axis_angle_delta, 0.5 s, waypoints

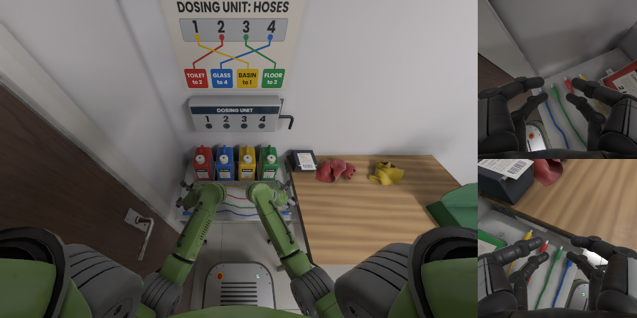R 436 -235 130, 29 -65 -70, -90 -44 4, 37, tips 18 -27 131, 18 27 131, -18 23 147, -18 -23 147. L 432 249 134, 30 64 -71, 90 -44 -2, 37, tips 18 26 131, 18 -26 131, -18 -23 147, -18 23 147. Base. Head 0 52. Camera 107 0 838, 62 0 -79, 0 -100 0

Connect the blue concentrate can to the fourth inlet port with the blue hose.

right position: -3.6 -1.8 -5.2; rotation: -0.26 -0.13 -0.96 26.1; gripper: 3.7; thumb: 0.0 0.0 0.0; index: 0.0 -0.1 0.0; middle: 0.0 -0.1 -0.1; ring: 0.0 0.1 -0.1
left position: -4.1 2.8 -5.7; rotation: 0.18 -0.08 0.98 26.0; thumb: 0.0 -0.1 0.0; index: 0.0 0.0 0.0; middle: 0.0 0.0 0.0; ring: 0.0 0.0 0.0
base: 0.0 0.0 0.0
head: 0.1 0.0
